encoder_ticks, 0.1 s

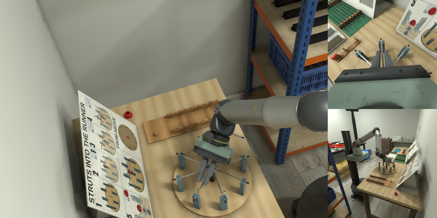R joints -18 56 -50 111 -71 -76 -137, 615 -45 109, 56 53 -64, 69 -72 1, 11. Torso joints 506. Base. Camera 782 581 1313, -8 -61 -79, -96 27 -11
1839,2681,1479,3311,1243,1185,488,11,506,0,0,2048

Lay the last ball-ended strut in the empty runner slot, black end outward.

1823,2645,1460,3362,1264,1219,511,11,506,0,0,2048
